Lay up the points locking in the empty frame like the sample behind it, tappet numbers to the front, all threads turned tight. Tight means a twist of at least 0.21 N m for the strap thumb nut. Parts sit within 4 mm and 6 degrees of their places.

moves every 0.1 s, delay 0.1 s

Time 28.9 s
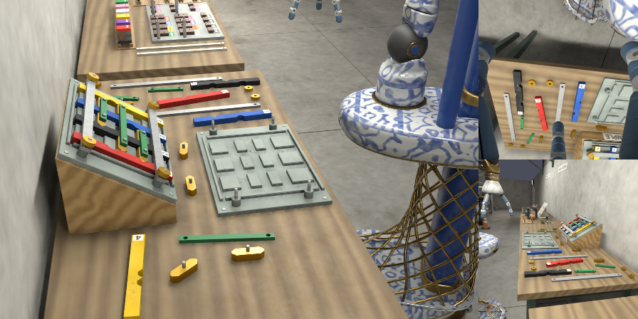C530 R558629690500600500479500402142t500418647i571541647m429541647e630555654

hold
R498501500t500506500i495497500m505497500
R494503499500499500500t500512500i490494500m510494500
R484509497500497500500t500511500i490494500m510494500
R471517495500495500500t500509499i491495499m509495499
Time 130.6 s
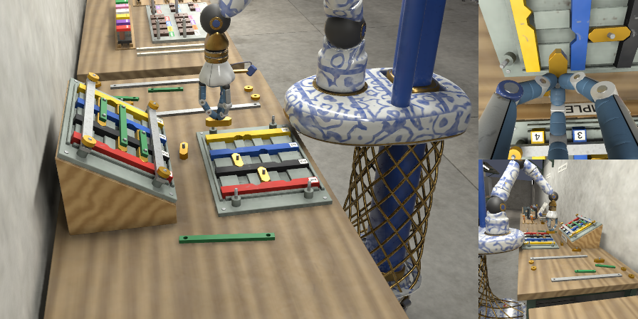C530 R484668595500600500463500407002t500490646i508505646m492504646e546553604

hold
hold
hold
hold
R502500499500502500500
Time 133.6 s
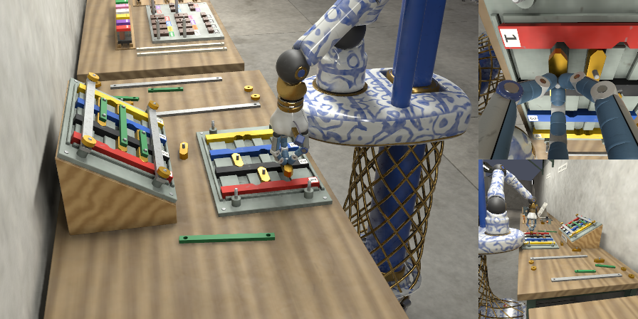C530 R526679556498599512406494533002t500490646i508504646m493504646e585568579

R500499501
hold
hold
R499501499501499500500
R498504498502498500500
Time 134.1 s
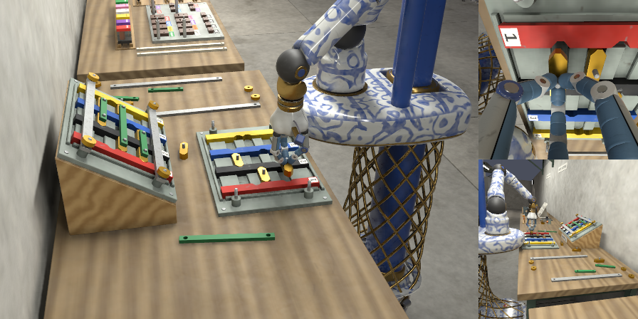C530 R526679557498599512406494533002t500490646i508504646m493504646e585568579

R498505498503498500500
R500505499
R501504499
R500502498499500500500
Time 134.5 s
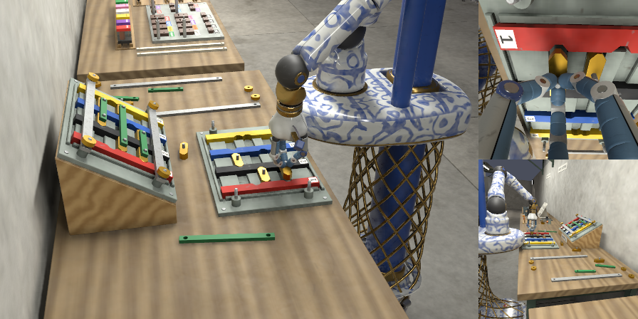C530 R525682556497599515405493531002t500490646i508504646m493504646e585571576

R500501499498500500500
R500500500495500499500
R499500502492500498500
R499501503491500498500
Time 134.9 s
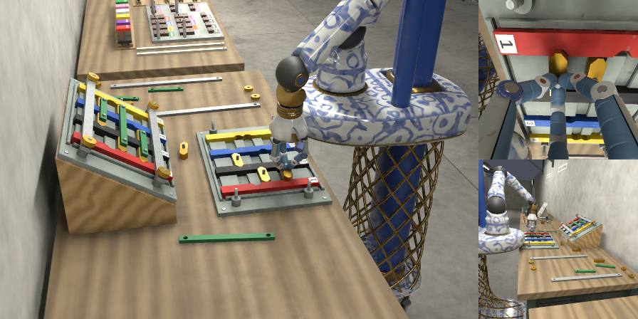C530 R525682555498599512405494531002t500490646i508504646m493504646e584570577

R499502503491500499500
R499503503
R500504502498500499500e498501499
R500504501e500503497
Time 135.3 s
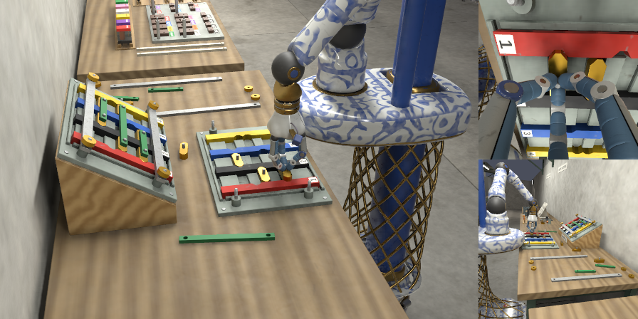C530 R525684556500600501405499531002t500490646i508504646m493504646e579565580

R500504502e499502498
R499504502e498502498
R500504501e499502498
Re500501499
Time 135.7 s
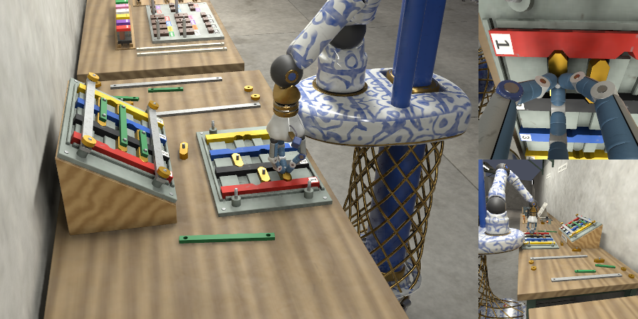C530 R524686557500600500405500531002t500490646i508504646m493504646e579567579

hold
hold
R500500500t500510495i490492493m510493494
Rt500503498i497498498m503498498
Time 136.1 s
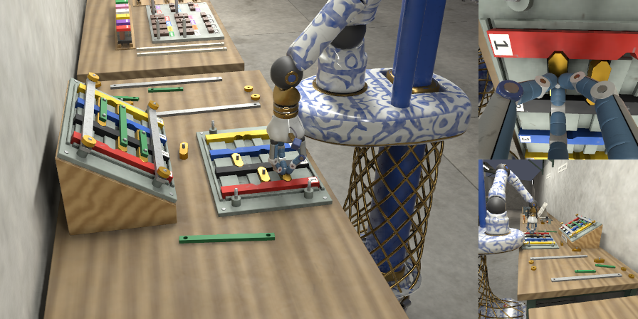C530 R525687557500600500405500531002t500490646i508504646m493504646e579567579

Rt500499500i501500500m499500500
Rt500499500i501501500m499501500
R500497500t500499500i501501500m499501500
R500495500t500498500i502501500m498501500
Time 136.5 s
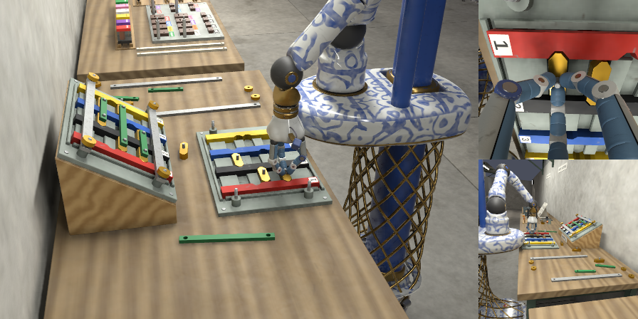C530 R525687557500600500405500531006t500488647i510505647m491505647e579567579

R500493500t500497500i503501500m498501500
R500493500i502501500
R499493500t500499500i502501500m498501500
R499494500m498501500
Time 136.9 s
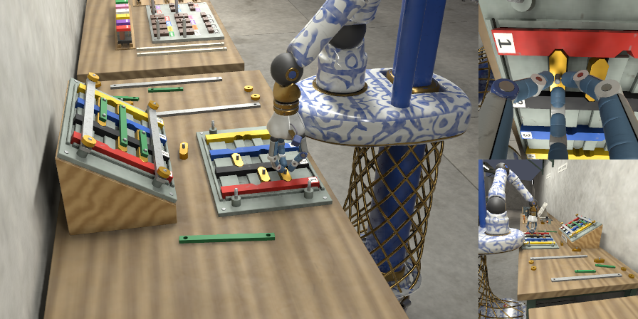C530 R525684557501600500405500531011t500485647i512507647m489506646e579565580

hold
R500499501m499501500
hold
hold
R498494503500498500500t500498500i502502500m498501500
